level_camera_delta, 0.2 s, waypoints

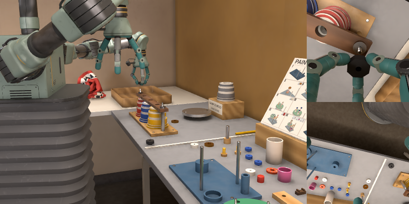R -108 105 1023, -1 100 0, -4 0 100, 142, tips 0 -82 147, 71 41 147, -71 41 147. L -75 282 1851, -1 100 0, -95 0 32, 29, tips 0 22 146, 19 -11 146, -20 -11 146. Base. Camera 473, 0 21 98, 100 2 0

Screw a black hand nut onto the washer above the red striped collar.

R494498502500500499500i500500500 L495499502500500499485t500490496i487507494m514507494
